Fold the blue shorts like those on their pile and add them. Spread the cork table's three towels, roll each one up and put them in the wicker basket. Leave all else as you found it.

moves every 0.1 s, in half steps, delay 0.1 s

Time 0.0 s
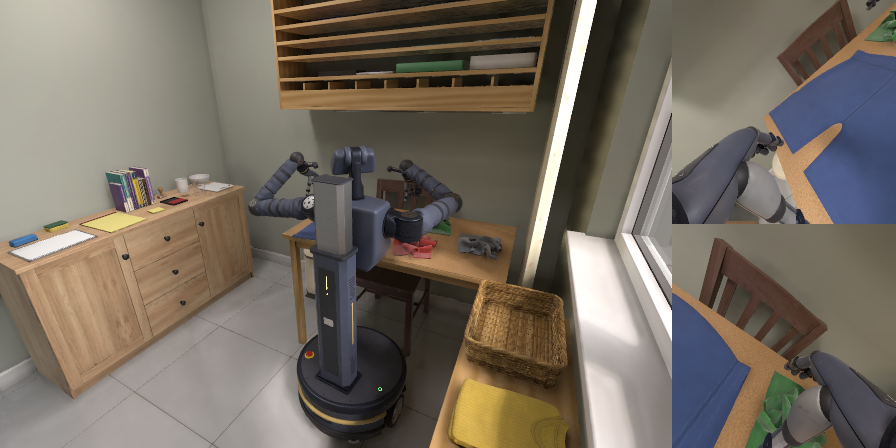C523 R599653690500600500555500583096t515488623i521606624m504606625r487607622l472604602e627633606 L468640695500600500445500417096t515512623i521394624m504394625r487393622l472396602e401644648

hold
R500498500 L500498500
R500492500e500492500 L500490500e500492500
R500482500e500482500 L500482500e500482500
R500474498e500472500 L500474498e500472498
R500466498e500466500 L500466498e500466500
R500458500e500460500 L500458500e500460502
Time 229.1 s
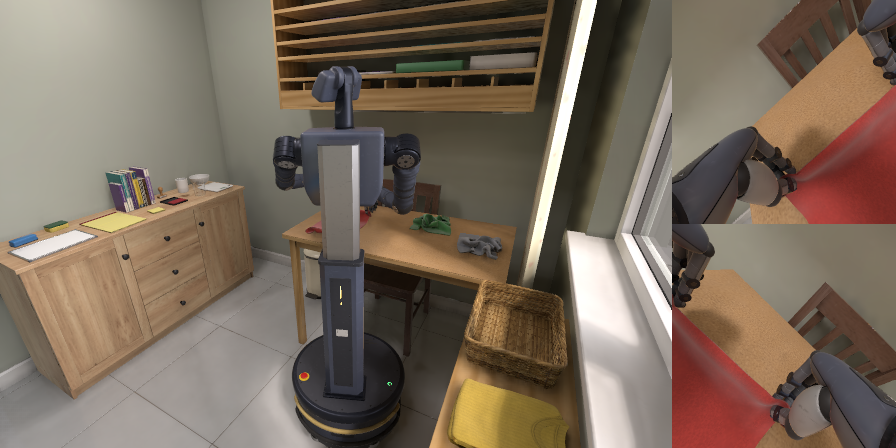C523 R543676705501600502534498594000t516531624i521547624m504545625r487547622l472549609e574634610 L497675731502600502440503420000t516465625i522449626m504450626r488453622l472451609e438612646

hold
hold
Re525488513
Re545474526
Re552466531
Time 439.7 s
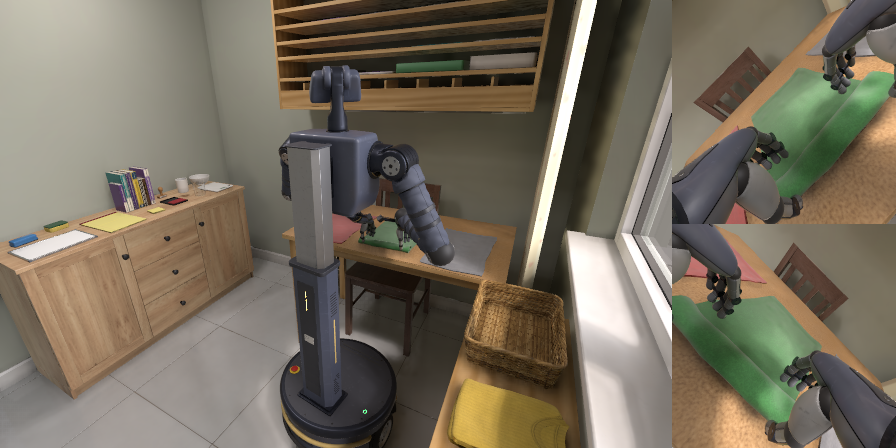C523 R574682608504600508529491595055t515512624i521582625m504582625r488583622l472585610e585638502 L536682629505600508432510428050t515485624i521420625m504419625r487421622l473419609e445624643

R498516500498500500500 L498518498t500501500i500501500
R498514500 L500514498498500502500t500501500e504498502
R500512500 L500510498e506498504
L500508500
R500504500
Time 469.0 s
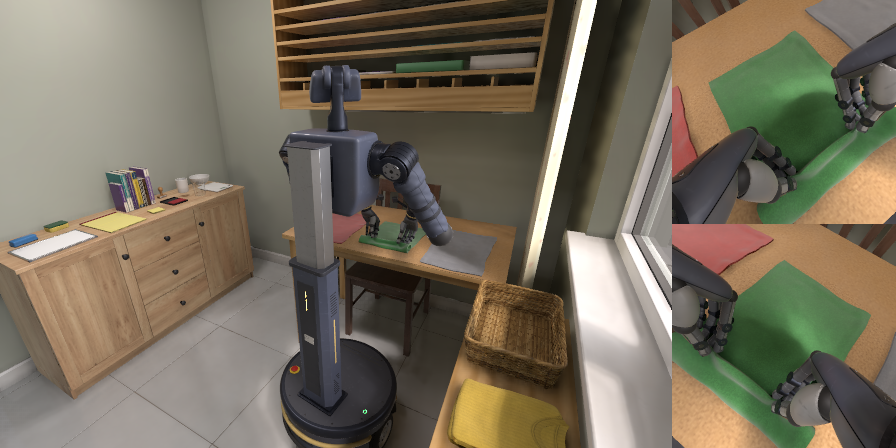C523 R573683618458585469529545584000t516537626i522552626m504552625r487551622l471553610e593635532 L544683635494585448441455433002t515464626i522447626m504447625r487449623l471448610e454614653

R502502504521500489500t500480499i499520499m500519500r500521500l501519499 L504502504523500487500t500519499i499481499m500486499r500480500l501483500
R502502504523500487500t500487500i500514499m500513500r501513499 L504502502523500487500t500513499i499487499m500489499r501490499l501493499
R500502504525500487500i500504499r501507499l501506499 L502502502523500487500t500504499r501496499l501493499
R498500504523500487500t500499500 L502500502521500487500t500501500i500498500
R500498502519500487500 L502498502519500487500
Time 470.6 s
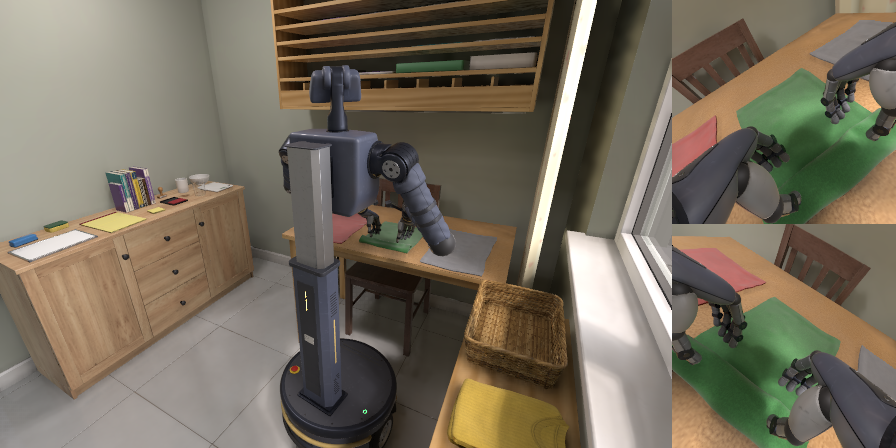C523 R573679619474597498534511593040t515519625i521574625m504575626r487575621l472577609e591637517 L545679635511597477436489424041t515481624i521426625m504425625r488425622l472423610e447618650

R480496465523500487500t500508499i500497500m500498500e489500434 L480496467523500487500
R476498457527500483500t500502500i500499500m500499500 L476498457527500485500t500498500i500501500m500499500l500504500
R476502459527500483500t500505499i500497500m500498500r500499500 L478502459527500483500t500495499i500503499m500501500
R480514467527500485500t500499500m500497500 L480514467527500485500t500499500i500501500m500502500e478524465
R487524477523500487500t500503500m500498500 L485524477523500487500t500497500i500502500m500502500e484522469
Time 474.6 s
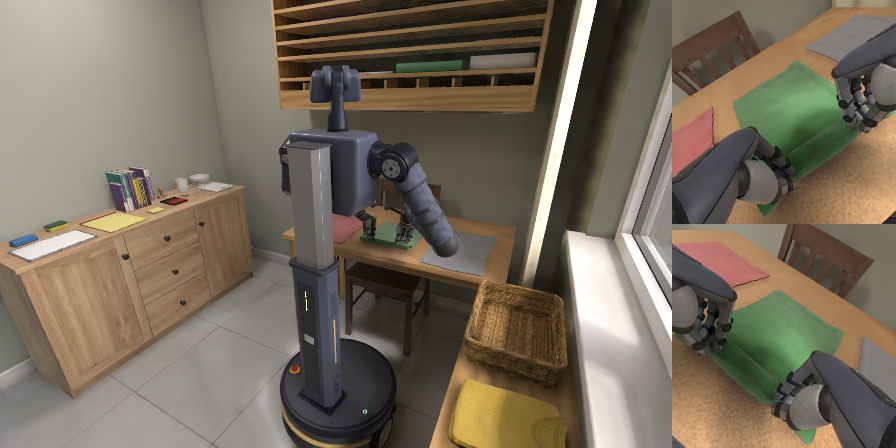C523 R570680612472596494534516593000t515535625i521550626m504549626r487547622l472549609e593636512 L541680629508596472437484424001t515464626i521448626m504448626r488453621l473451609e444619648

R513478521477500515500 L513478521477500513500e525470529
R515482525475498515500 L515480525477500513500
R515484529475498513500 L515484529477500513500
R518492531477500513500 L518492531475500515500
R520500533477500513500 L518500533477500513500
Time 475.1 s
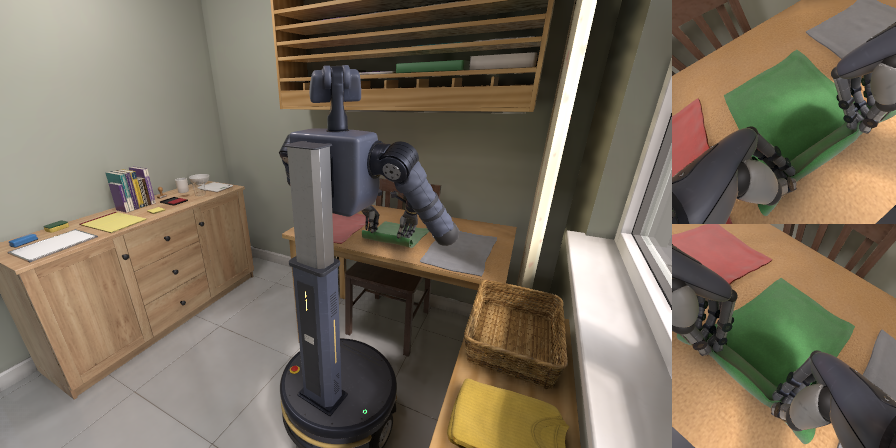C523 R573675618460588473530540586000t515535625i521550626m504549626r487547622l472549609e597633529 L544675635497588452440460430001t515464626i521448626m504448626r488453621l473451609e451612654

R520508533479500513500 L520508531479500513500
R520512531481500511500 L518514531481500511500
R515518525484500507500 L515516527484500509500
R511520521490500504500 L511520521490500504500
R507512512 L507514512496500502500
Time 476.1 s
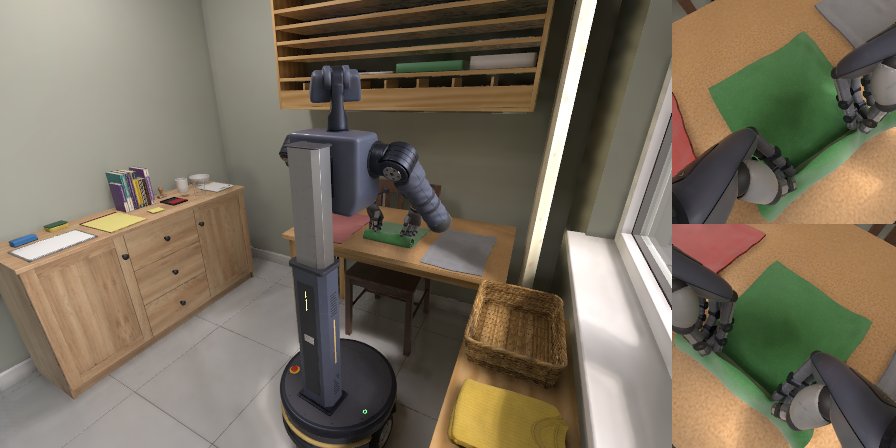C523 R578679626451576457524559577000t515535626i521550625m504549626r487547622l472549609e596629548 L549679643488576436446441440001t515464626i521449626m504448626r488453621l473451609e462611655

R506514510508500496500 L504512510508500496500
R504512510512500493500 L504512510514500493500
R504508506516500491500 L504510508516500491500
R502504502512500493500 L502506504512500493500
hold
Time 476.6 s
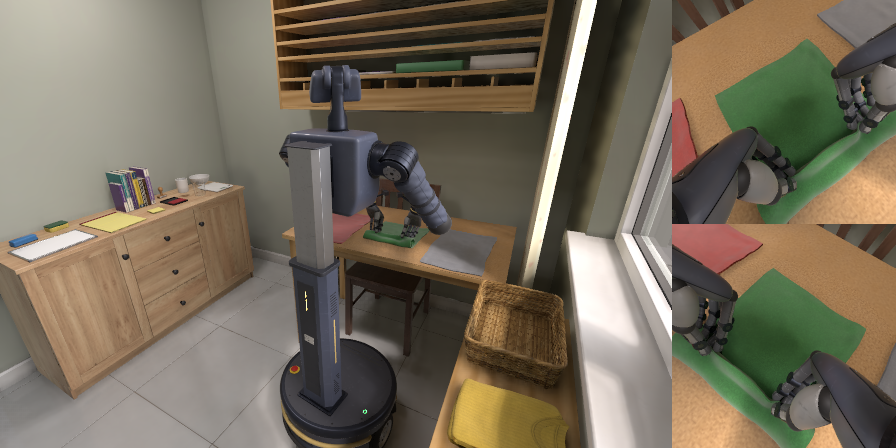C523 R580682629456582465527550582000t515535625i521550625m504549626r487547622l472549609e596630545 L551682646492583444443450435001t515464626i521448626m504448626r488453621l473451609e461612655

hold
hold
R502504504508500496500t501514496i499494498m500498499r500502500l500503500 L502502504506500496500t501486495i499506498m500502499r499498501l499498501
R502504506514500491500t500503498i500506501m500509500r500507500l498511501 L504502506514500491500t500498498i500494500m499492500r499492501l498491501
R502502506519500489500t500489499i500517501m500524502r498526502l499522501 L504502504519500489500t500512499i500483500m499483500r499474502l498479501
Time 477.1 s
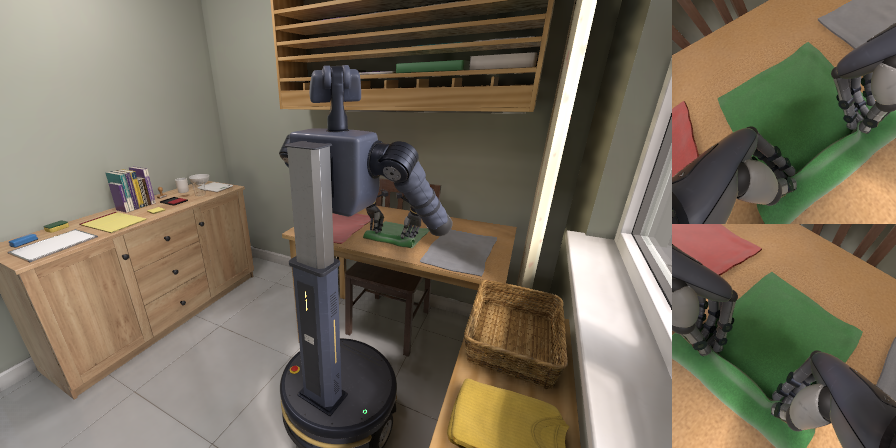C523 R580682630458585469529545584000t515535625i521550626m504549626r487548622l472550609e596630544 L551682647494585448441455433001t515464625i521448626m504448626r487452622l472450610e460613655

R502500506523500487500t500484499i500523500m500526502r499524500l500523500 L504500502523500487500t500517499i500479499m500479500r500476500l500476500
R500500504523500487500i500520499m500516499r501517499 L502500502523500487500t500516500m500485500e482502499
R498500504523500487500i500511499r502506498l502508499 L502500502523500487500i500492500r501494498
R500498502523500487500t500498500 L504498502521500487500i500497500l501497499
R500496502521500489500r500501500 L502496500519500487500
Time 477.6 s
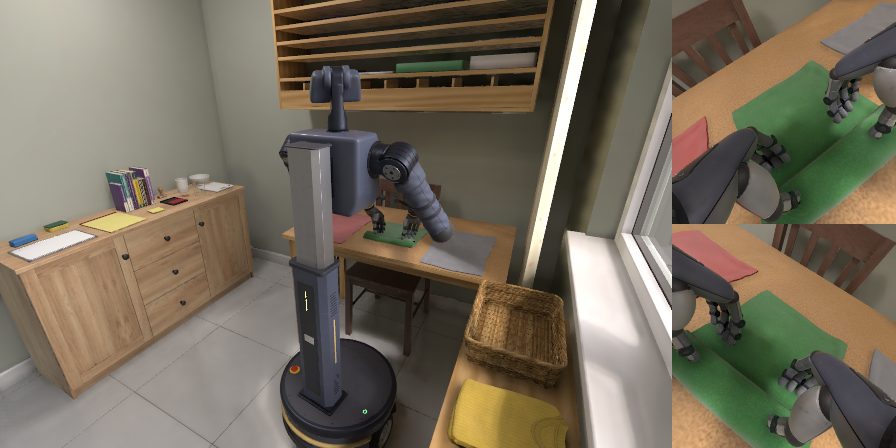C523 R581683632469594488533523592040t515519624i521574626m504574625r487574621l472576609e595633536 L552683648505594467437477426039t515480624i521426626m504426626r487426622l472425610e456614654

R498494500517500489500 L500494498519500489500
R498490496516500491500 L500490496518500491500
R496484494512500493500 L498486494510500494500
R494482492506500496500 L496482492506500496500
R491482488504500498500 L493482486504500498500
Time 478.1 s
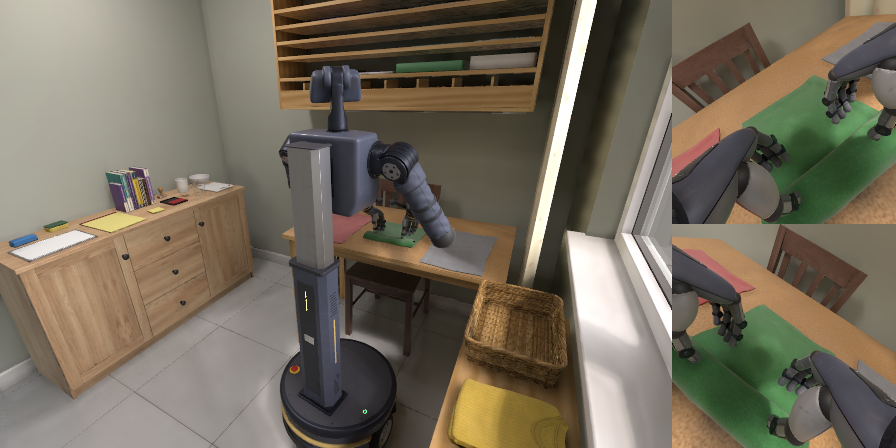C523 R580680632477597501534507594040t515519625i521574626m504575625r487575622l473577609e594635528 L553680648513597480436493424041t515481624i521426625m504425626r487425621l472423609e452616652

R489484485504500500500 L491484482504500498500
R493490488 L493490488
hold
hold
R500502500
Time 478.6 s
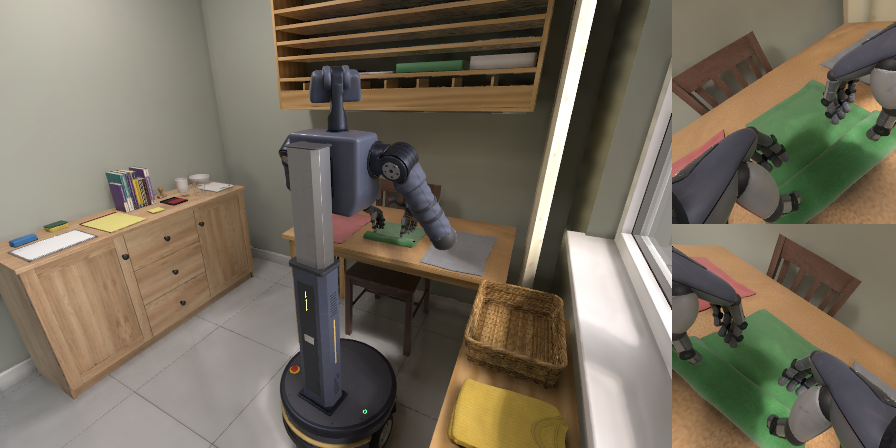C523 R579677629478597503534505594040t515519625i521574626m504575625r487575622l473577609e594635525 L551677645514597483436496423041t515481624i521426625m504425626r487425621l472423609e450616651

R498500496502500498500t500501500i500499500m500499500r500499500l500499500 L498500496502500500500t500498500m500501500
R489498479512500493500 L487496479512500493500t500499500i500501500
R478496463521500487500 L478496463521500489500
R478500461525500485500 L478500459525500485500e473522473
R480506469525500485500 L482508467525500485500
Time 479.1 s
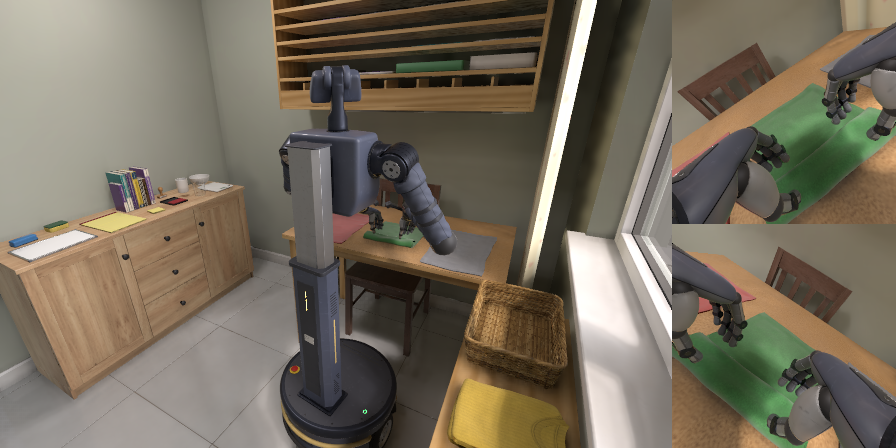C523 R576677625484598514534492594039t515520625i521574626m504574625r487574621l473576609e592637518 L549677641520598493436507424039t515480624i521426625m504426626r487425621l472423609e446619649

R487520479525500487500 L487522479523500487500
R491530484523500489500 L491530484521500487500
R496532490517500489500 L496530490517500489500
R496526496512500491500e475508483 L498528496514500493500
R498520500508500496500 L500520500508500496500
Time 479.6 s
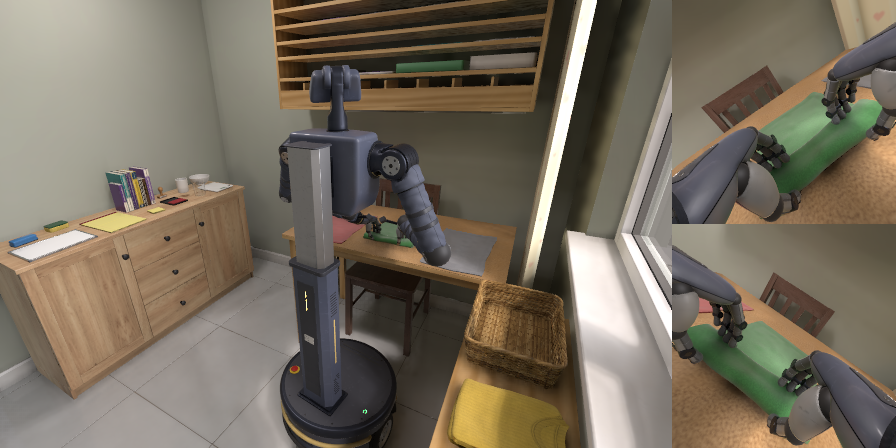C523 R574682620495594533532470590038t515520625i521573626m504574625r487574621l473576609e583639503 L546682637531594512438530427039t515480624i521427625m504426626r487425621l472423609e442625641

R500514502 L500514502
R502508500
L500502500
hold
R500500500
Rt500504500i500494500m500496500r500496500l500497500 L500500500502500498500t500496500i500504500m500505500r500504500l500505500
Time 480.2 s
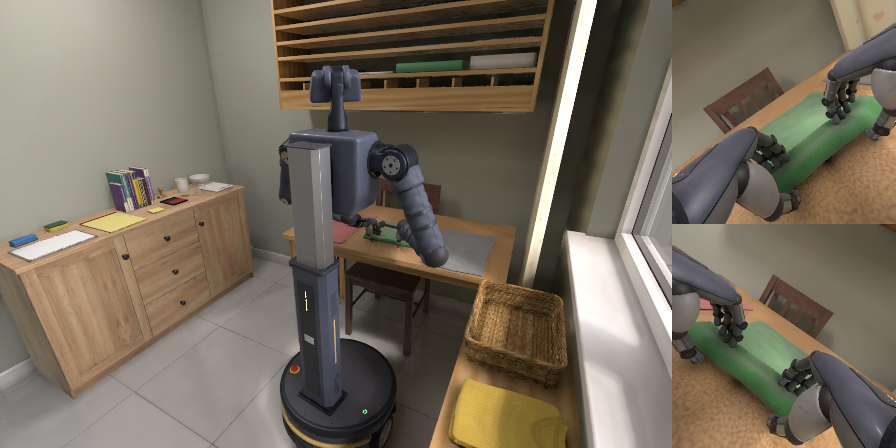C523 R574685621496593535531468589038t515520625i521573626m504574625r487574621l473576609e581640502 L546685637532594514438532428039t515480624i521427625m504426626r487425621l472423609e441627639

R502500504506500496500t500505500m500495500r500495500l500496500 L500500504508500496500t500495500i500505500
R504502506514500491500t500505500i500493500m500495500r500495500l500496500 L502502506514500493500i500505500m500506500r500504500l500505500
R504502504516500491500t500505500i500493500m500495500r500495500l500496500 L502502506516500491500t500496500i500505500m500506500r500504500l500505500
R504500502512500493500t500505500i500493500m500495500r500495500l500495500 L500500506512500493500t500496500i500505500m500506500r500504500l500505500
R504496506496500502500t500505500i500493500m500495500r500495500l500495500 L502496506496500502500t500496500i500505500m500506500r500504500l500505500
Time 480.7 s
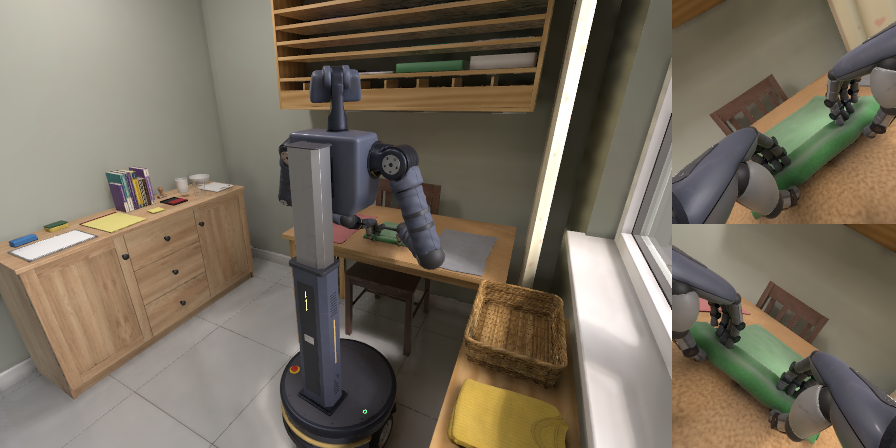C523 R575685622501591542530460587026t515526625i521565626m504568625r487568622l473571609e576641501 L547685638536591522440541431027t515475624i521433625m504433626r488430621l472430609e441629637

R506494508481502511500t500505500i500493499m500495500r500495500l500495500 L504494508481500511500t500496500i500505500m500506500r500504500l500505500e509482528
R508494510473500515500t500505500i500492499m500495500r500495500l500495500 L507492512473500515500t499495500i500505500m500506500r500504500l500505500
R506494510471500517500t499505500i500493500m500495500r500495500l500495500 L505494512471500517500t499495500i500505500m500506500r500504500l500505500
R506494508471500517500t499506500i500494500m500494500r500495500l500495500 L503494510471500517500t500495500i500505500m500506500r500504500l500505500
R506494508473500515500t499507500i499492499m500494500r500495500l500494500 L503494510473500515500t500494500i500506500m500507499r500504500l500505500
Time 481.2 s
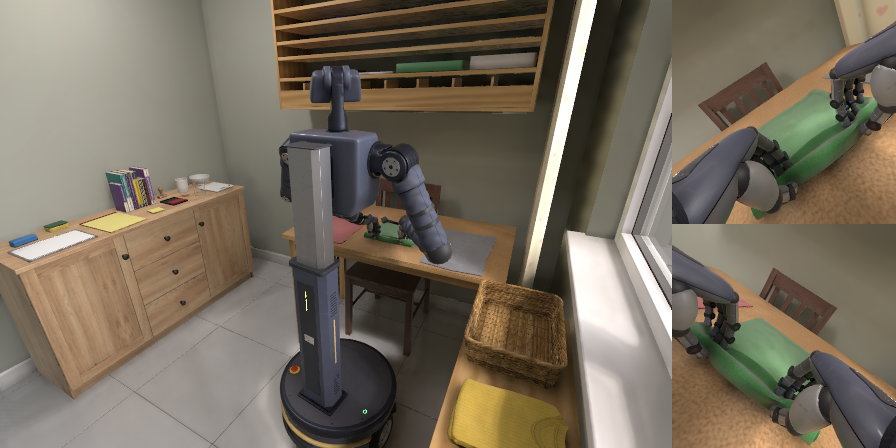C523 R576684623492596528533476591013t516531625i522557626m504560626r487560622l472563609e586639508 L548684640528596507437524426013t515469625i521440626m504442626r488437621l472438609e443625642

R506496508473500515500t499509499i499491498m500493499r500495500l500494500e538482546 L502494508473500515500t500493500i500506500m500507499r500504500l501505500
R506498506471500517500t499505499m500493499r500495500l500494500 L502496508471500517500t500492499i500507499m500507499r500504500l501505500
R506498504471500515500i500495499m500493499r500494500l500494500 L504498508471500517500t500496499i500508499m500508499r500504500l500505500
R504498504473500513500m500493499r500494500l500494500 L502498506475500515500i500508498m501503498r500504500l500505500
R502498502482500509500t500509498i500496499r500495500l500495500 L500498502484500509500t500493498m501504498r500505500l500505500
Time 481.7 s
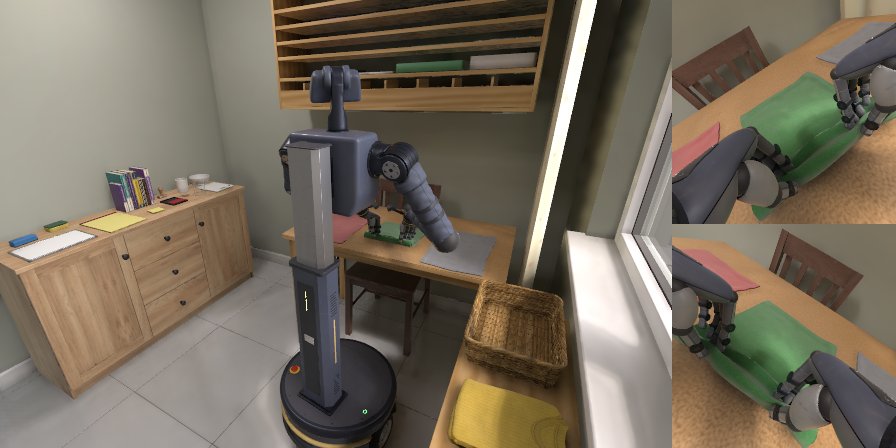C523 R577683624477597502534506594008t515530626i521552626m503554627r487552622l472554610e595635521 L548683641513597481436494423008t515469626i521446627m503448627r488443621l473446609e448618649

Rt500514497i499493498m501497498 L498498500494500504500t500486497m501505498r500509500
Rt500518495i499490497m501496497 Lt501481496i499506498m500506498e502492506
Rt500521494i498489496m501495497 Lt501479494i498508497m500507497
Lt501479494
hold
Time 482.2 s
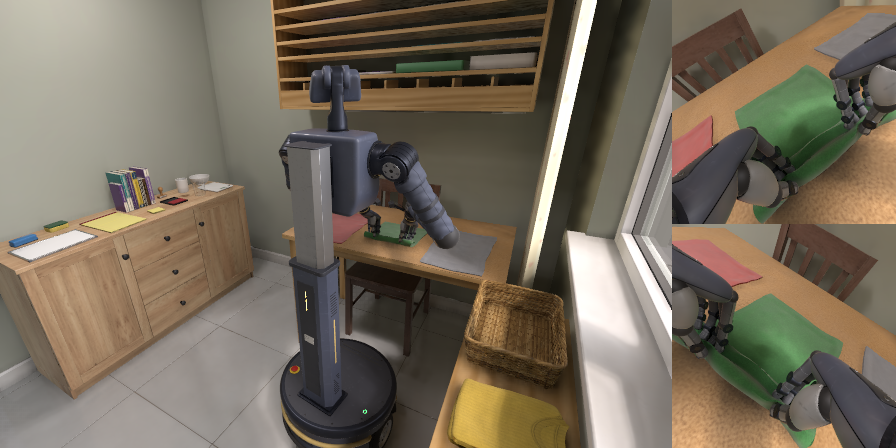C523 R577683624473596495534514593005t516532626i522552626m504553627r487548622l472549610e596634524 L548682641509596474436486424006t515469626i521447626m503449627r487452622l472451609e450616651

R502496500498500502500 L498498502498500502500
R504488502494500504500t501519494 L500490504492500504500
R506482506488500507500 L502482508488500507500
R508478508482500509500 L503478512485500511500
R509476512481500511500 L505478516481500513500
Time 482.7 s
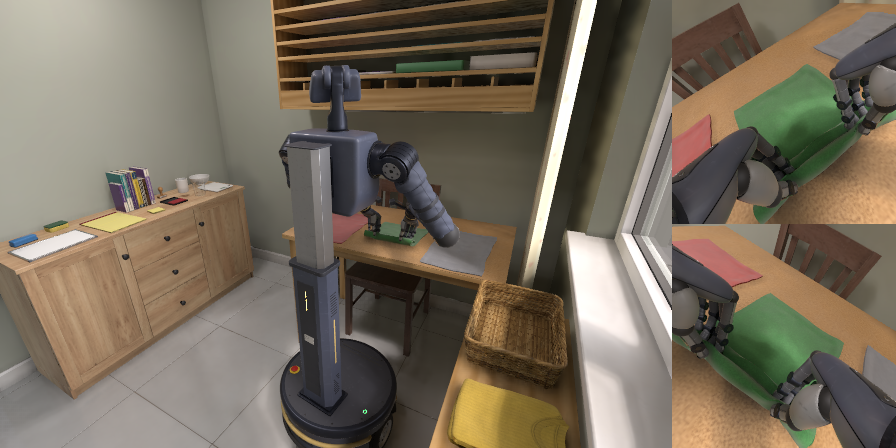C523 R577681624470595490533520592005t515533626i521552626m504554627r487548622l472549610e597633527 L548681641507595469437480425005t515468626i520447626m503449627r487453622l472451609e451614653

R513480517479500511500 L507480520479500513500i500509497
R515484521479500511500 L509484524481500511500
R517488525481500511500 L513488527481500511500m501507497
R519494529481500511500 L516494531481500513500
R522500531479500511500 L516502531481500513500
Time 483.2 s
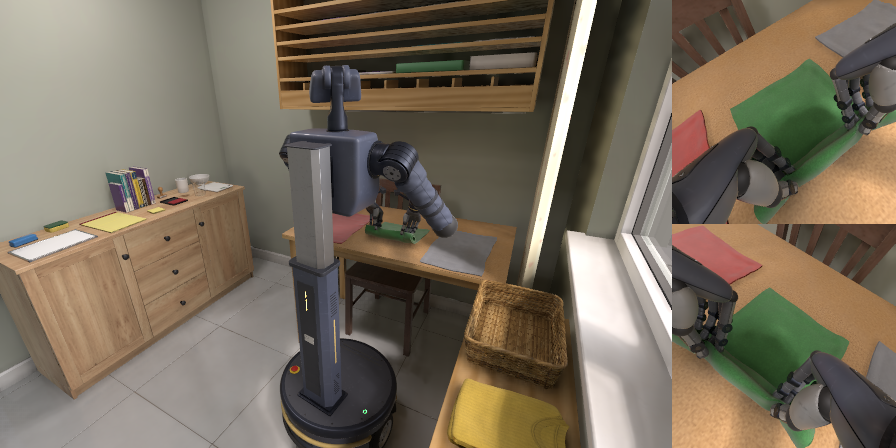C523 R579676629461588473530540587005t515533626i521552626m504553627r487547622l472549610e599629540 L551676646497588453440460431005t515468626i521448626m503450627r487453622l472451609e457610657

R522508531481500511500 L518508531481500511500
R519512529483500511500 L516514531481500511500
R515516523486500507500 L513516527486500509500
R513516519 L509516522
R511514513504500496500 L507514516504500498500
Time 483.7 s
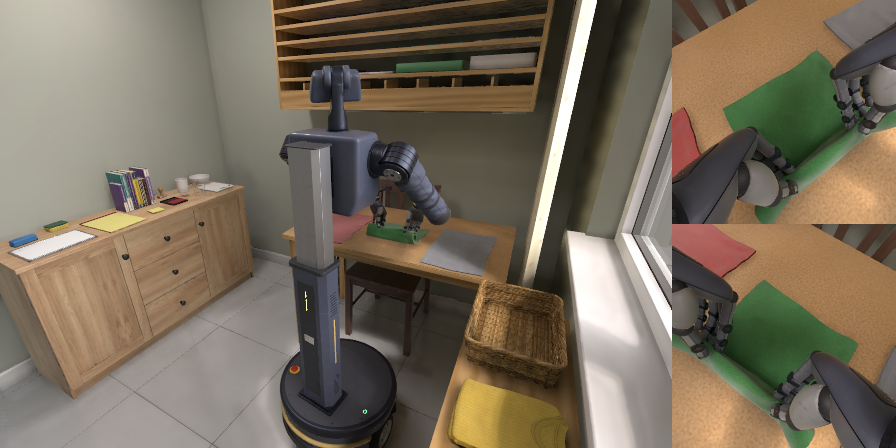C523 R584678636452578459525557578004t515533626i521552626m504553627r487547622l472549610e597624556 L555678653489578438445443439004t515468626i521448626m503450627r487453621l472451609e468609657

R508510510514500491500 L505512512514500491500
R506508508516500491500 L502510508516500491500
L500504504510500496500
R504502500504500498500 L498502502
hold
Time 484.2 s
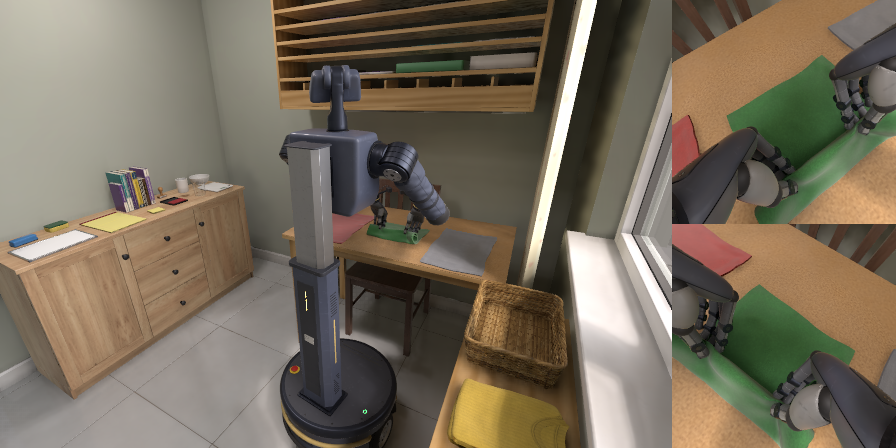C523 R585681639456583465527550582004t515533626i521552626m504553627r487547622l472549610e596624556 L557680656492583444442451435004t515468626i521448626m503450627r487453621l472451609e468610656

hold
hold
R502502502506500496500t501516495i500492497m500496497r500501500l500502500 L500504504508500498500t501482494i499507497m501505497r500498500l499498500
R504504506514500491500t500505497i500503500m500505499r500507500l498509501 L502506508516500493500t500493497i500494501m501494499r499489501l498489501e490496504
R504502506519500489500t499492498i500515501m500513499r498525502l499521501 L502504506519500489500t500507498i500485500m501485500r499479501l499478501
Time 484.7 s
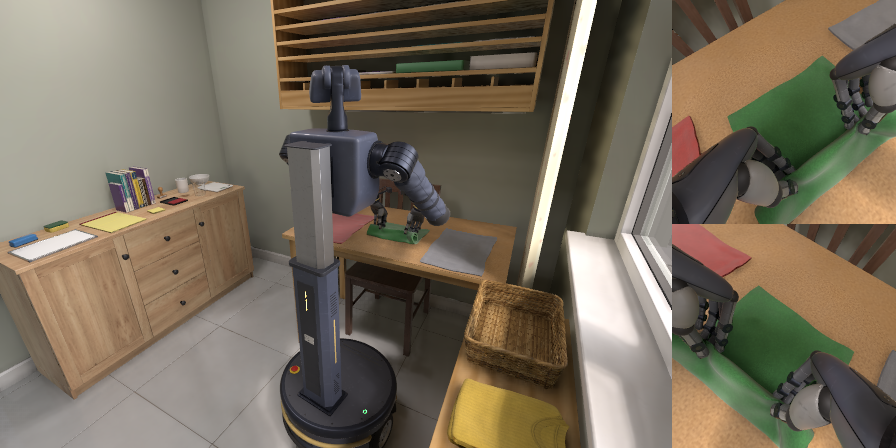C523 R586681639457584467528547584004t516533626i521552626m504553627r487548622l472549610e597625555 L557681656493584446442453434004t516468626i521448626m503450627r487453621l472451609e467610656

R502500506523500487500t499486499i500522500m501516500r499526501l500521500 L502500506523500487500t499514499i499482500m501479499r500477500l501477500
R502500504525500485500t499485499i500520497m501513499r501515499 L502500502523500485500t499516500i499484499m500481499r501486499
R498500504523500487500t500491500i500512498m500510500r502507498l501507499 L504498502523500485500t499509500i500490499m500490499r501491499l501492499
R498498502521500489500t500498500i500504500l501506499 L504498502523500487500t500502500i500497499
R498496502521500489500 L502498500521500489500
